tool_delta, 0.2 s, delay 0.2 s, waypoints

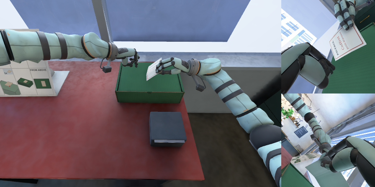R 72 329 380, -86 50 6, -51 -86 -6, 0, tips 12 36 104, 16 44 104, 3 44 104. L -22 348 445, 34 93 18, -81 38 -45, 0, tips 18 -37 68, 15 -40 105, 5 -37 62. Base. Head 0 39. Camera 1296, 0 77 63, 100 0 0

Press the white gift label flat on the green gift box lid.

R490498513500501500501t501514494i501489496m501494497 L500500500502500500500t501499500i500500500m500501500 B500500500 E500500
